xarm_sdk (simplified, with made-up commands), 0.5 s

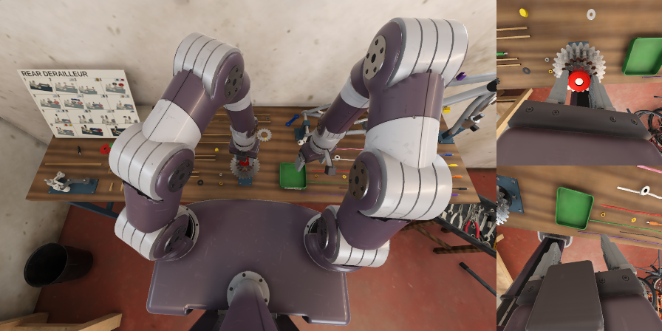R 333 -194 976, -1 1 -100, 39 -92 -1, 79. L 353 34 933, 0 0 -100, -19 -98 0, 40. Base. Camera 2 2 1663, 41 2 -91, 5 -100 0
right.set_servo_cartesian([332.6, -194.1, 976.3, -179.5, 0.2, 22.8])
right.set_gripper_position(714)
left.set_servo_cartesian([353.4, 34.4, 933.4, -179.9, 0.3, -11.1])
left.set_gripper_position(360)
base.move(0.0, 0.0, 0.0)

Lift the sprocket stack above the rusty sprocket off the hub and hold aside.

right.set_servo_cartesian([332.5, -193.6, 976.5, -179.5, 0.2, 22.8])
left.set_servo_cartesian([353.4, 34.2, 933.6, -179.8, 0.4, 13.3])
left.set_gripper_position(244)
base.move(-0.1, -0.1, 0.0)
